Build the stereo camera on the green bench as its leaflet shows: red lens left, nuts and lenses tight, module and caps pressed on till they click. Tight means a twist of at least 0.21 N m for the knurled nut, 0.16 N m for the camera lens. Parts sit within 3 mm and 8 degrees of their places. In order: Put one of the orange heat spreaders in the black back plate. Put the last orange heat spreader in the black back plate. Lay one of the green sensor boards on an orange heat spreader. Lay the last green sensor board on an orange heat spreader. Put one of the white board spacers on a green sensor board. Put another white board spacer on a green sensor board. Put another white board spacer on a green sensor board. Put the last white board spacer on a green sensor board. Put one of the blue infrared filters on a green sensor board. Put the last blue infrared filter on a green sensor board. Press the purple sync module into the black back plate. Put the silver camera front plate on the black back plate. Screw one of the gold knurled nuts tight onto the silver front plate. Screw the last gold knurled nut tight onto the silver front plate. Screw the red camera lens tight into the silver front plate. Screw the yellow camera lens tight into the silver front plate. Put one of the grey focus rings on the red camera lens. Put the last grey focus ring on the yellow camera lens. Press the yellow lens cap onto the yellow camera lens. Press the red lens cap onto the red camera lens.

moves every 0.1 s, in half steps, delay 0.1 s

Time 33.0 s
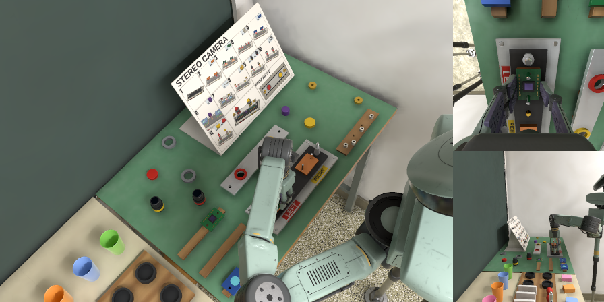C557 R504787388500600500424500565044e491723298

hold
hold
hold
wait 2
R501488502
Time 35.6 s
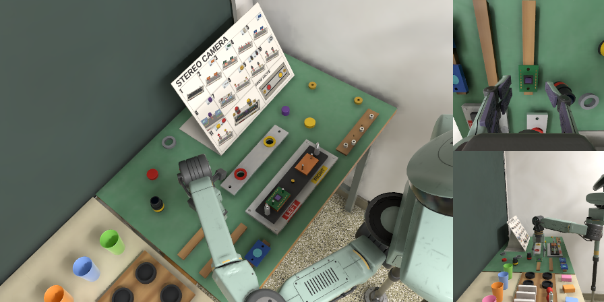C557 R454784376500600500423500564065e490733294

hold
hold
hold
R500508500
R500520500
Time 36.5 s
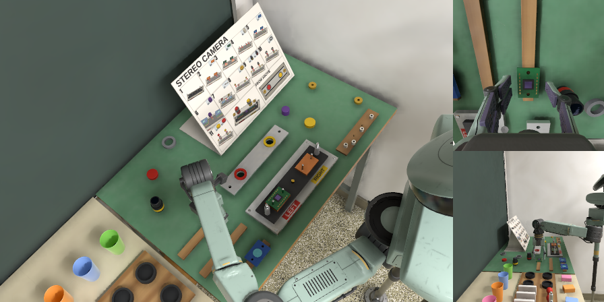C557 R454791376500600500423500564064e490736293

hold
hold
R500500500500500500471
hold
hold
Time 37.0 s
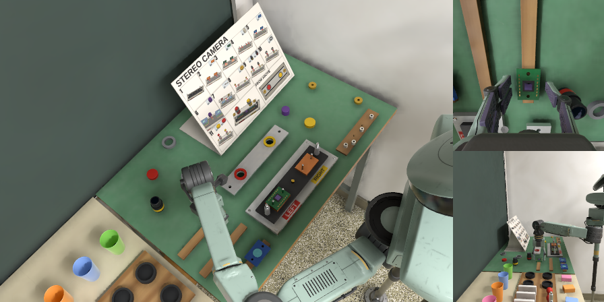C557 R454792376500600500423500564064e490737293

hold
hold
hold
hold
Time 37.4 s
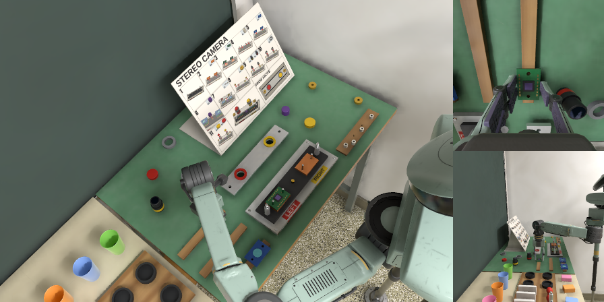C557 R454792376500600500423500564044e490737293

hold
hold
hold
hold
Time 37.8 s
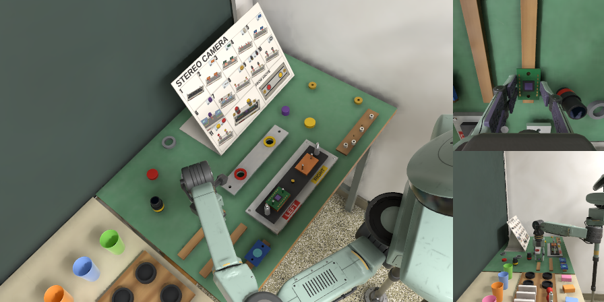C557 R454792376500600500423500564043e490737293

hold
R500488500
R501476502
R512462505
R527456513
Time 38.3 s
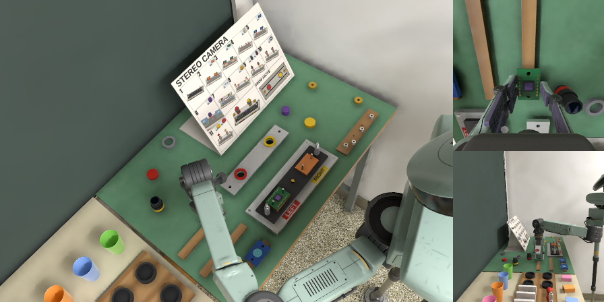C557 R455788376500600500423500564043e490735293

R550456528
R569462541
R582472546
R588478548
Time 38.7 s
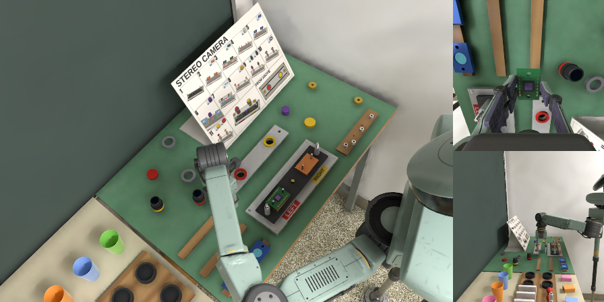C557 R467779383499600500423499564043e490729295

R587482549
R590484550
R591486551
R590486550
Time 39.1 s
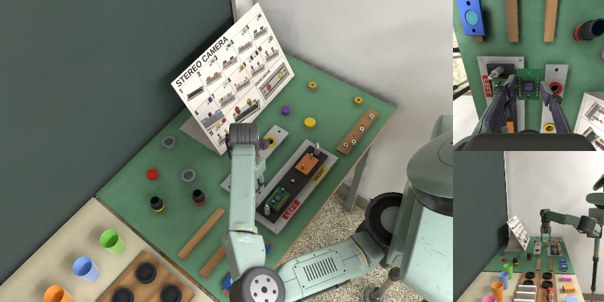C557 R487775394499600500423499564043e488724303

R590486550
R590486550e479496568
R591486551e478500576
R588490551e485490578
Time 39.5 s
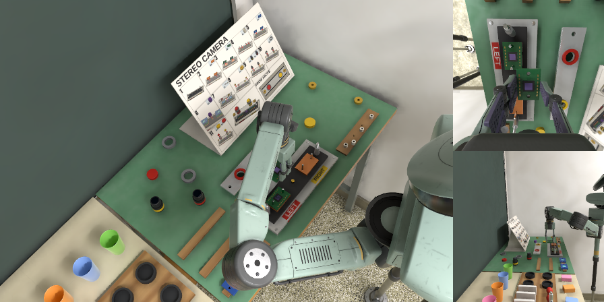C557 R507772405499600500423499564043e485719316

R584498549e482506587
R576506543e485510581
R557518533
R538528520
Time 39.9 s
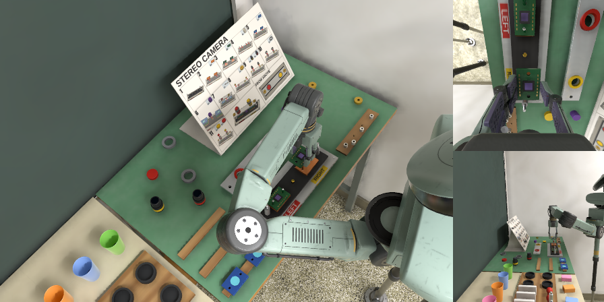C557 R525773415499600500423500564043e482718337

R519526510
R505518503
R500512500
hold
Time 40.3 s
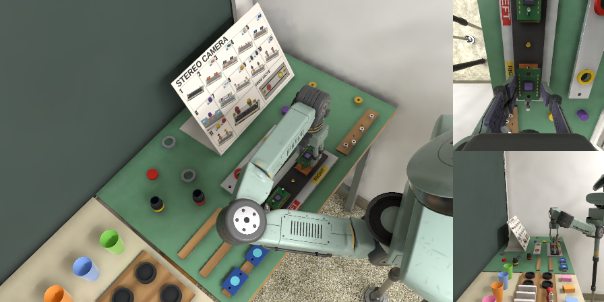C557 R528777417500600500423500564043e481720340

R500502500
hold
R500502500
hold
hold
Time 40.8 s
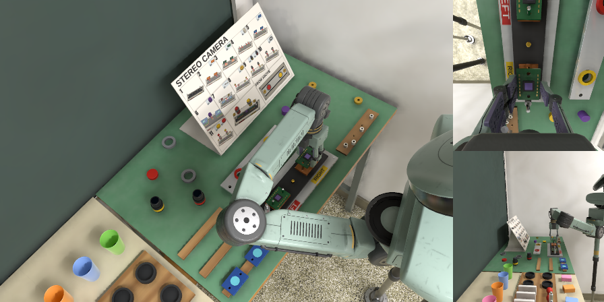C557 R528778417500600500423500564043e481720340

hold
R500506500500502500500
R500512500
R500514500
R500514500
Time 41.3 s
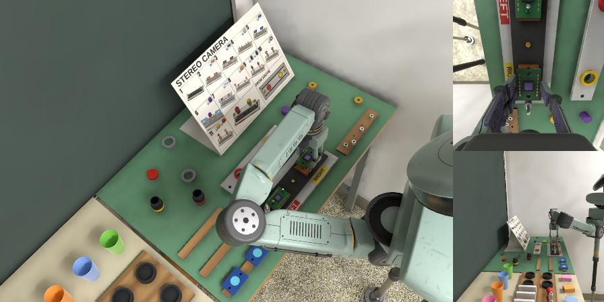C557 R528780417500600500424500565043e481721340

R500522500
R500530500
R500526500
R500518500
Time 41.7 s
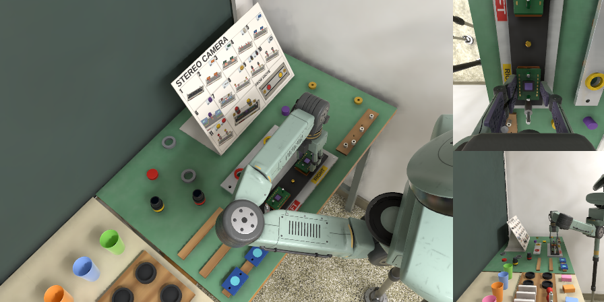C557 R528785417500600500424500565043e480722340

R500508500
hold
hold
R500500500500500500514
R500500500500500500511
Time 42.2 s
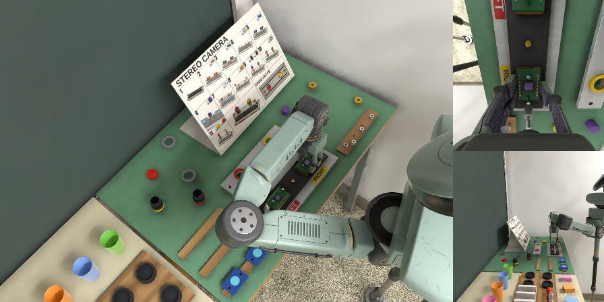C557 R528787417500600500424500565043e480723340

hold
hold
hold
hold
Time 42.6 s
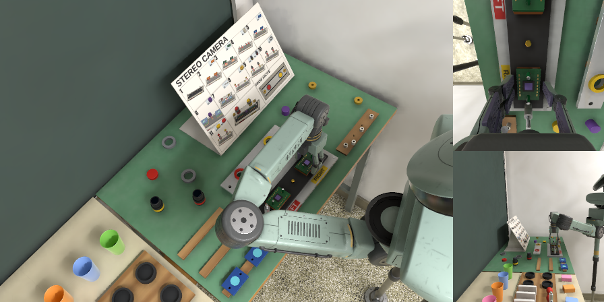C557 R528787417500600500424500565055e480723340

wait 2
R500488500
R500472500
R503454500500502500500
R507440502500502500474
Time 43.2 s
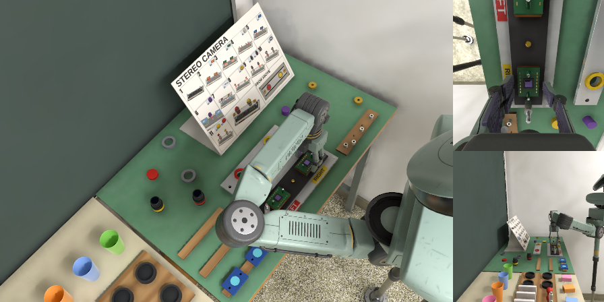C557 R528782417500600500424500565055e480722340

R520442512500504500500
R538456520500506500500e503496547
R563474533500508500500e502512582
R582492540499508498500
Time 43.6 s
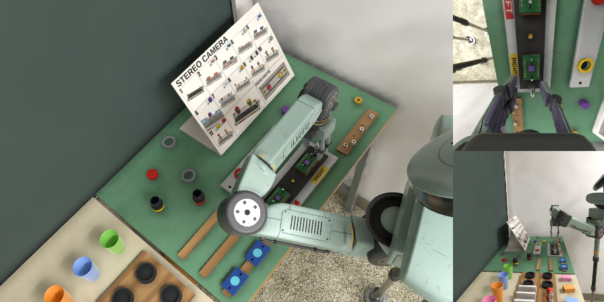C557 R536771421500600501427499568035e482719349

R593504547499510498500e526490607
R593512547500510500500e527512614
R589522545500510500500e530520609
R583532542502508499500e535514594
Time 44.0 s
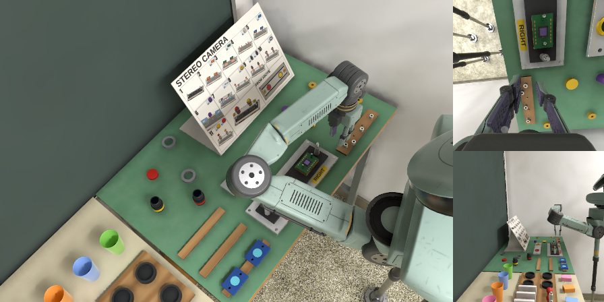C557 R554772430500600500432500573029e486719367

R563538530502508499500
R541544520502506499500
R518538508502504499500
R505524503
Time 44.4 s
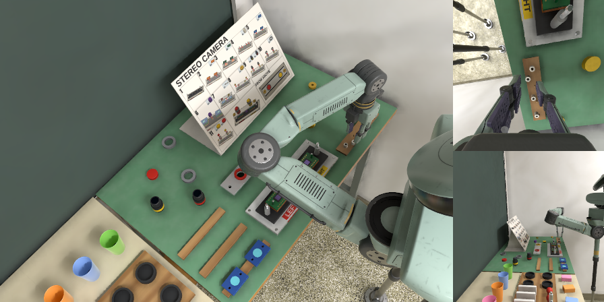C557 R567781436500600499436500576029e492722384

R500512500
R500506500
hold
hold
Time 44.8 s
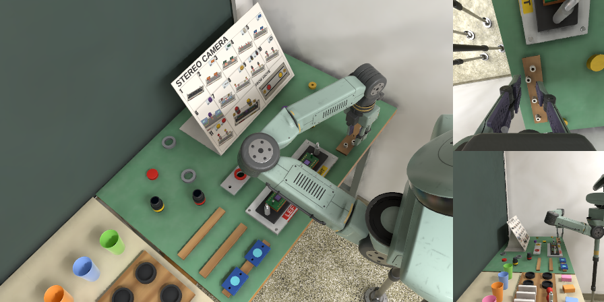C557 R567784436500600500436500577029e492723385

hold
R500510500
R500520503
R500528503
R501532502
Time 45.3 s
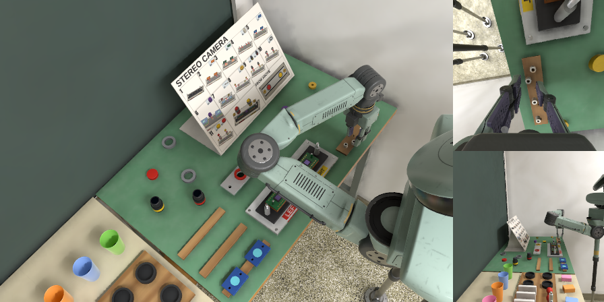C557 R567786436500600500436500577029e492724385

R500524500
R500514500
R500506500
hold
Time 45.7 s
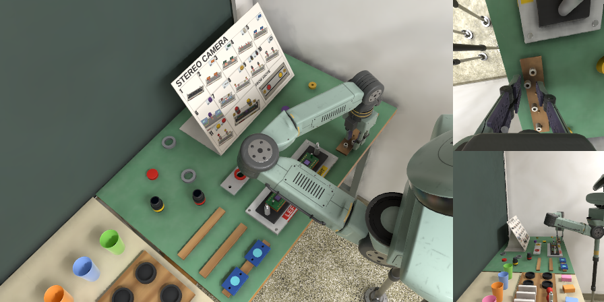C557 R567791436500600500436500577029e492727386

hold
R499500498500500500478
hold
R500500500
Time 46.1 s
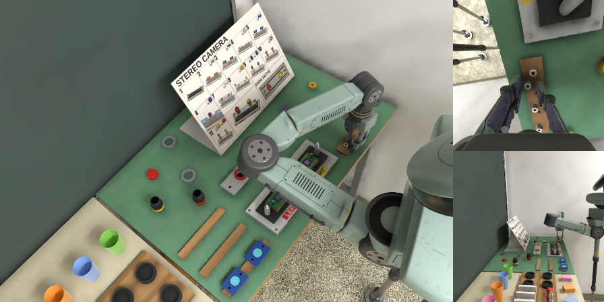C557 R567791436500600500436500577025e492727386

hold
hold
hold
hold
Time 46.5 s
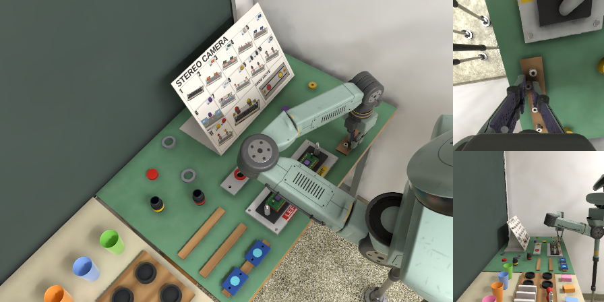C557 R567791436500600500436500577011e492727386

hold
hold
hold
R500488500
R499476498
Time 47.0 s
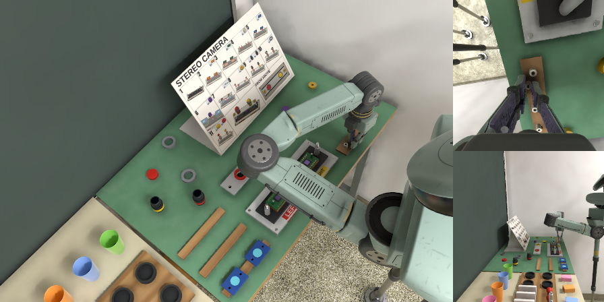C557 R567791436500600500436500577011e492727386

R492460497500504500500
R481446493500506500500
R459442483500508500500
R437446472498512501500
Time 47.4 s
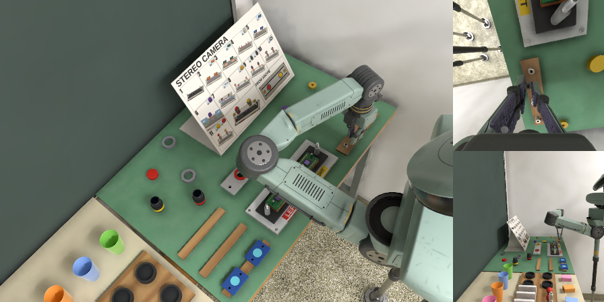C557 R565783435500600500438500578011e491724383

R422454467498514501500
R415460465498512501500
R416468464498512501500
R420474465498512501500
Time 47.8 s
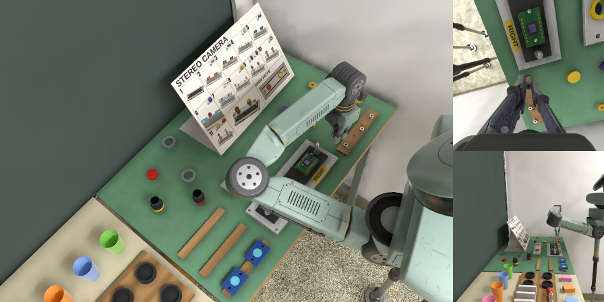C557 R549772429500600500445500584011e484723366

R431490472498510501500
R446508477498508501500e487510448
R468526488498506501500e495494460
R484538493500504500500e498500476
